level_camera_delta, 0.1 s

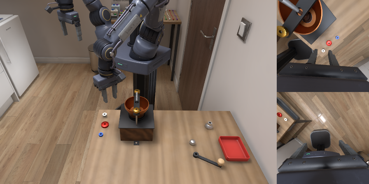R -341 372 971, 0 100 0, -79 0 61, 110. L -121 526 651, 0 100 0, -77 0 -64, 36. Base. Camera 1500, 0 61 80, 100 0 0

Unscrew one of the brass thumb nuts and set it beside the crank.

R500500500 L543459460501554500500 B500500500
